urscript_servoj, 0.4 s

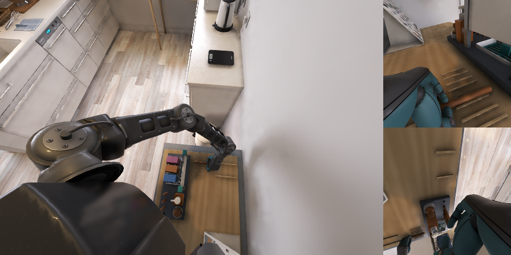R joints -49 64 -91 125 -108 -64 -42, -90 -136 258, 94 29 -18, -31 50 -81, 9, tips 18 30 107, 18 64 108, 7 44 74, -10 40 66. L joints 58 5 -119 49 -57 69 83, 344 64 8, -23 31 -92, 74 67 4, 1, tips 18 -34 106, 19 -56 108, 7 -44 64, -10 -43 57. Torso joints 706. Base. Camera 197 45 886, 25 30 -92, 77 -64 0
servoj([-0.8606, 1.1149, -1.5950, 2.1839, -1.8916, -1.1131, -0.7396]) # right
rq_move(231) # right
set_thumb([0.018, 0.030, 0.107]) # right
set_index([0.018, 0.064, 0.108]) # right
set_middle([0.007, 0.044, 0.074]) # right
set_ring([-0.010, 0.040, 0.066]) # right
servoj([1.0067, 0.0955, -2.0746, 0.8518, -1.0036, 1.2022, 1.4408]) # left
rq_move(253) # left
set_thumb([0.018, -0.034, 0.106]) # left
set_index([0.019, -0.056, 0.108]) # left
set_middle([0.007, -0.044, 0.064]) # left
set_ring([-0.010, -0.043, 0.057]) # left
set_torso([0.706])
set_base([0.000, 0.000, 0.0000])

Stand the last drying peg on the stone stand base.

rq_move(230) # right
set_thumb([0.018, 0.029, 0.106]) # right
set_middle([0.007, 0.044, 0.073]) # right
servoj([1.0333, 0.1189, -2.0761, 0.9104, -1.0068, 1.1955, 1.4700]) # left
rq_move(255) # left
set_thumb([0.018, -0.036, 0.105]) # left
set_index([0.019, -0.053, 0.106]) # left
set_middle([0.007, -0.045, 0.064]) # left
set_base([0.000, 0.000, 0.0003])
